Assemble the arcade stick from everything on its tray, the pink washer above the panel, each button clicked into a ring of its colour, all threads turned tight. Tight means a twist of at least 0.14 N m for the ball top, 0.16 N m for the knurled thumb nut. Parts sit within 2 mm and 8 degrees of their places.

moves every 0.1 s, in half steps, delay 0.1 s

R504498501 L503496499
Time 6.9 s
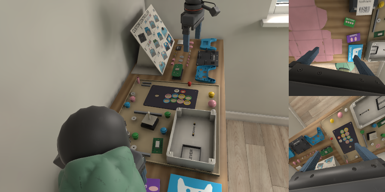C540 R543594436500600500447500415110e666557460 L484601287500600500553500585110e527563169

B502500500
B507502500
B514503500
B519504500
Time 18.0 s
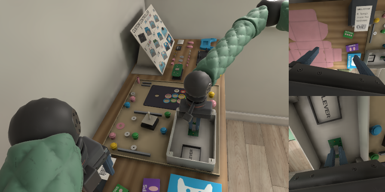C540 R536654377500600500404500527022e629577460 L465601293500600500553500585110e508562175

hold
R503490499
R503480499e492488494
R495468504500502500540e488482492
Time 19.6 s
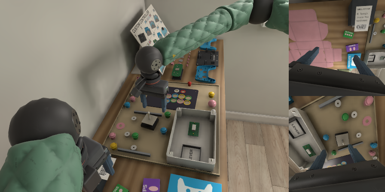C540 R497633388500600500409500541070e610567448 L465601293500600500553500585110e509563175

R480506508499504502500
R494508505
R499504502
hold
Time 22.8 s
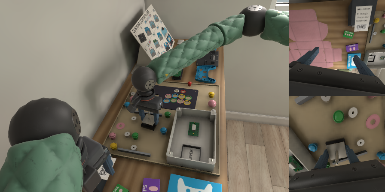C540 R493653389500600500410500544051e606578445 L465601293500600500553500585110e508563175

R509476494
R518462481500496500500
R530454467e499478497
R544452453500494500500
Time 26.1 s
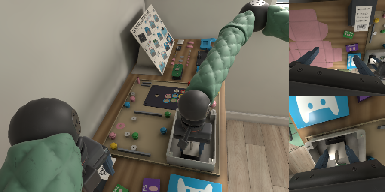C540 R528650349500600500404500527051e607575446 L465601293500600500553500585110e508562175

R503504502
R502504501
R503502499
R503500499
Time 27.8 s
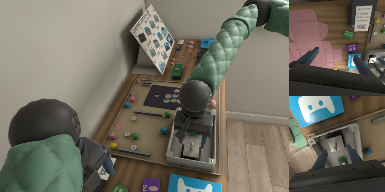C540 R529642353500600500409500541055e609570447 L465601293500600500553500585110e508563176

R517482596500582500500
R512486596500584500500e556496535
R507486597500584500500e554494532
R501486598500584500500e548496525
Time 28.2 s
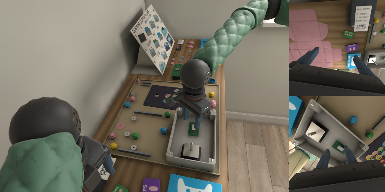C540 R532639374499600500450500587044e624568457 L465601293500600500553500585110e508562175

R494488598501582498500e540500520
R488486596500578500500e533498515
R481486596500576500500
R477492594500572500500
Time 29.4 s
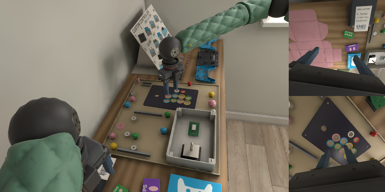C540 R519645427500600500580500560044e639570465 L465601293500600500553500585110e509562175

R499506504502502501500
R502502501
hold
hold
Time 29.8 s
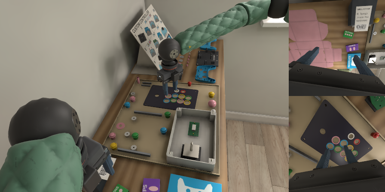C540 R518647428500600500581500558044e639571464 L465601293500600500553500585110e509563175

R503498499
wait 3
R503508499
R503520499
R503526499498502499500
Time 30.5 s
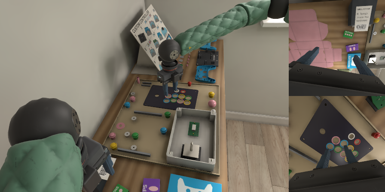C540 R518649427500600500581500558044e638571464 L465601293500600500553500585110e509562175

R503526499
R504522501500500500500
R504516501
R503512499
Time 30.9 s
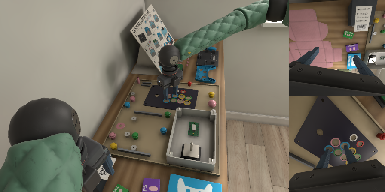C540 R519654427501600500582500558044e638574464 L465601293500600500553500585110e509563175

R502510501
R502508501
R502506501
hold
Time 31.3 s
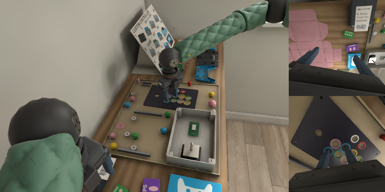C540 R518657427501600500582500558044e637576464 L465601293500600500553500585110e509563175

hold
R503498499500500500460
R503498499500500500460
R503498499500500500460
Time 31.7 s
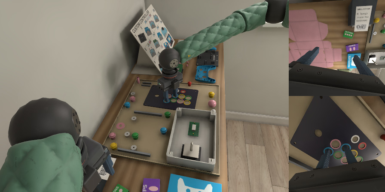C540 R518657427501600500582500558040e637576464 L465601293500600500553500585110e509563175

R503498499500500500490
R504498501500500500490
R504498501500500500490
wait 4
R503486499
R504474498500498500500
R505458489499490502500
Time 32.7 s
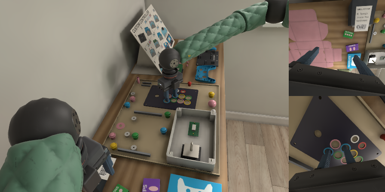C540 R519657427501600500582499558039e637576464 L465601293500600500553500585110e509563175

R509446477499482502500
R512438465500474500500
R514438454500466500500e482474490
R517452439500456500500
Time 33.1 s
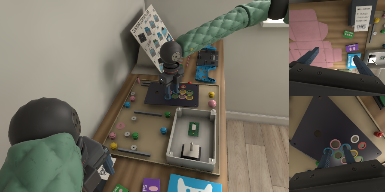C540 R520647423500600500574500568039e639572464 L465601293500600500553500585110e509563175

R519468433500450500500
R522482433500448500500
R520484431500448500500
R521484430500448500500
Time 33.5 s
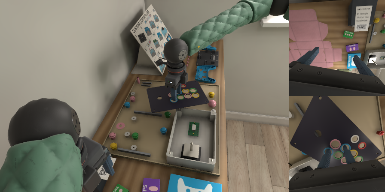C540 R523639409500600500545500590039e637568463 L465601293500600500553500585110e509562175

R522482428498448499500
R522484428497448501500e473498486
R520484431499448502500
R521484430500446500500
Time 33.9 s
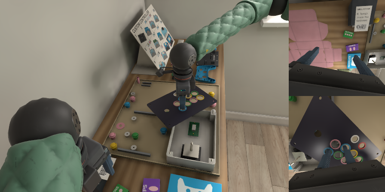C540 R528636393500600500506500600039e633566462 L465601293500600500553500585110e509563175

R521484430500446500500
R520486431500448500500
R521486430500450500500
R518492442500458500500e470502484
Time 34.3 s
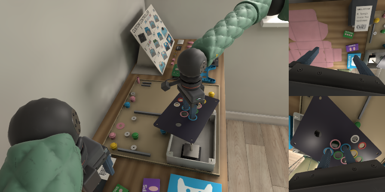C540 R532634377500600500465500594039e628565459 L465601293500600500553500585110e509563175

R514498454500466500500e475504488
R511504469498478499500e477506487
R508510484498488499500e484512492
R503506495499496502500
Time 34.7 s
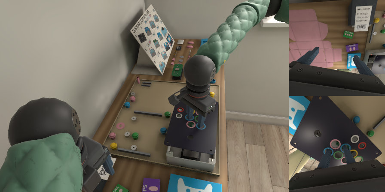C540 R534634366500600500442500581039e623564456 L465601293500600500553500585110e508562175

R503502499499498502500
hold
hold
hold
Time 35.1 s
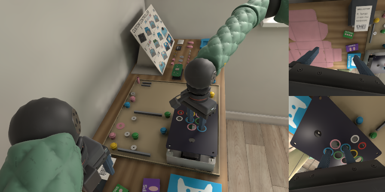C540 R535635366500600500440500580039e623565456 L465601293500600500553500585110e508563175

R501504498
R503512499
R502516501
R502516501
R503514499
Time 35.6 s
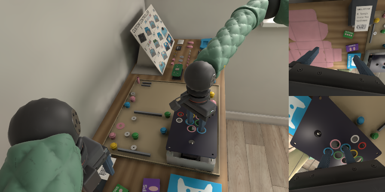C540 R534638366500600500440500580039e622567456 L465601293500600500553500585110e508563175

R503514499
R503510499
R503506502
R503504502
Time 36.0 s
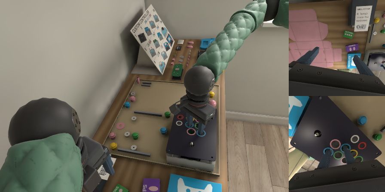C540 R534642365500600500440500580039e622569456 L465601293500600500553500585110e508563175

R503504499
R503504499
R503502499
R503502499
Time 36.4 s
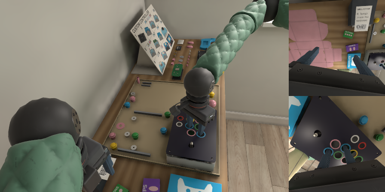C540 R535643366500600500440500580039e622570456 L465601293500600500553500585110e508563175

hold
hold
hold
R502500501
R502504501
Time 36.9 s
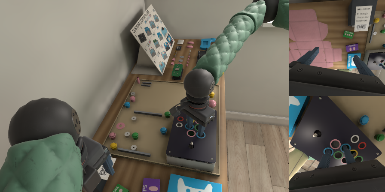C540 R535644365500600500440500580039e622570456 L465601293500600500553500585110e508563175

R502506501
R503504499
R503502499
hold
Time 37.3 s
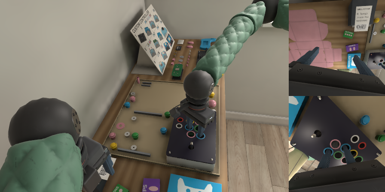C540 R535646366500600500439500580039e621571456 L465601293500600500553500585110e508563175

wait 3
R502498501500500500510
R502498501500500500505
hold
hold
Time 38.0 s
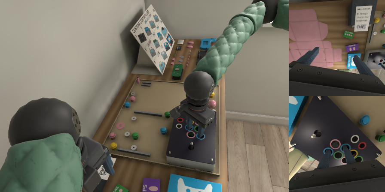C540 R534646366500600500439500580048e621571455 L465601293500600500553500585110e508563175

R504492501
R503482499
R491474506500494500491
R474470516500486500500
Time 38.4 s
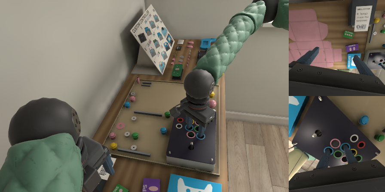C540 R534644366500600500439500579036e621571456 L465601293500600500553500585110e508563175

R452474528500474500500
R431482538500464500500e472502484
R419488544500458500500e466506479
R414490548499456502500e460506473
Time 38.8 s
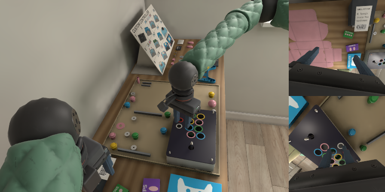C540 R522639372500600500423500564035e618569454 L465601293500600500553500585110e508562175

R410494550499454502500e457516471
R409494549502452501500e450520466
R411498549502454501500e448516462
R413506550501454503500
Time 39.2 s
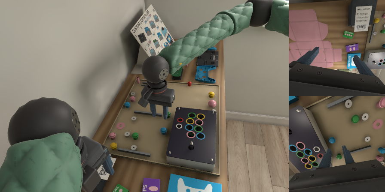C540 R501639383501600500406501533035e611570449 L465601293500600500553500585110e508562175

R414510548501454503500
R418512546502456501500
R429518541502462501500
R445520531501472503500
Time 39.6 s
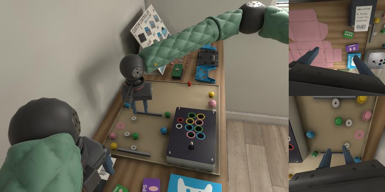C540 R482642393501600500400501500035e601574441 L465601293500600500553500585110e509562175

R465518520501482503500
R482514512502490501500
R495510504500496500500
R502506501
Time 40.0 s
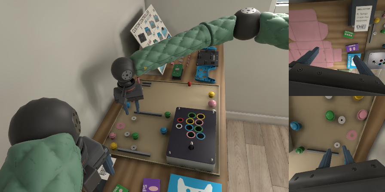C540 R475646397500600500401500488035e596577436 L465601293500600500553500585110e509562175

hold
hold
hold
R503508499500486500500
R503520499500474500500
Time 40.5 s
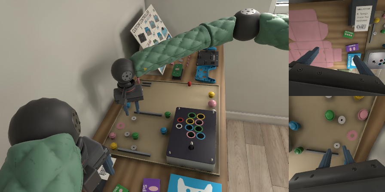C540 R475647397500600500401500488035e596578436 L465601293500600500553500585110e509562175

R503526499502476501500
R503524502502484501500
R503522502500492500500
R503520499
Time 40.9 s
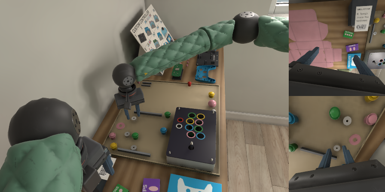C540 R475653397500600500404500471035e595581436 L465601293500600500553500585110e509562175

R503514499
R504506501
R504500501
R502500501
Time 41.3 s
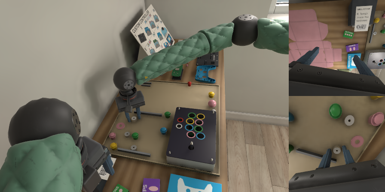C540 R475656397500600500404500471035e595583436 L465601293500600500553500585110e509562175

R502498501499500502465
hold
hold
hold
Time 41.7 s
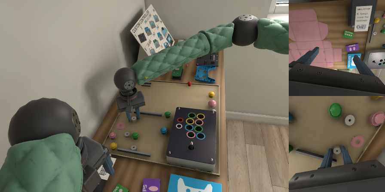C540 R475657397500600500404500471021e596583436 L465601293500600500553500585110e509562175

hold
hold
R504486501500498500500
R512476501500492500500
R529466500500478500500
